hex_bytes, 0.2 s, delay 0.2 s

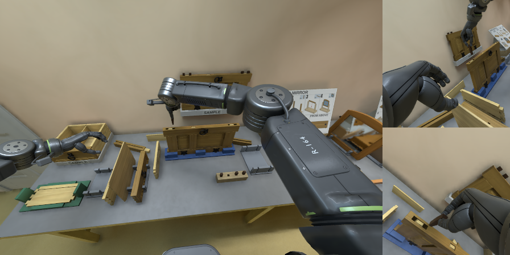R -94 385 499, 0 100 -1, -10 1 100, 0, tips 13 31 104, 13 49 105, 6 38 53, -8 35 47, -18 35 43. L -367 413 328, 53 82 20, -31 40 -86, 35, tips 13 -16 104, 17 -63 105, 3 -64 105, -10 -64 102, -23 -66 92. Base. Head -5 43. Camera 716, 0 68 73, 100 0 0

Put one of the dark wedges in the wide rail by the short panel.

8057FD802800800800FFF800800800800800800800800800800800800800800800800800800800800800905800800800800800800800800800800800800800800800800800800800800
